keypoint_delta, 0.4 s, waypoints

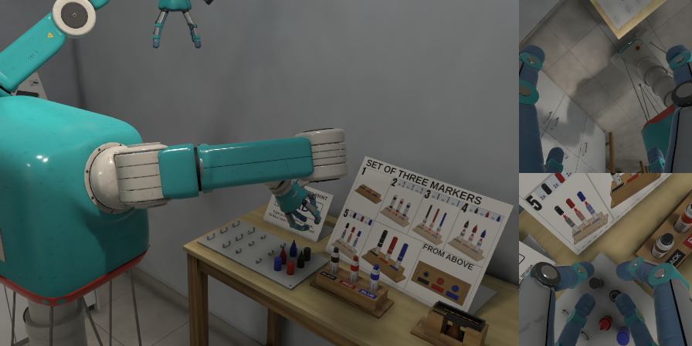R 149 593 1126, 59 78 20, -53 56 -64, 32, tips 0 -23 123, 22 0 123, 0 23 123, -23 0 123. L -212 173 1303, 0 100 0, 83 0 -56, 126, tips 0 73 123, 73 0 123, 0 -73 123, -73 0 123. Base. Camera 751, 1 38 92, 100 -3 0

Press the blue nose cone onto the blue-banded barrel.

R518500547457550455416527472t500500500i500500500m500501500r500500500 L500500500 B499500500
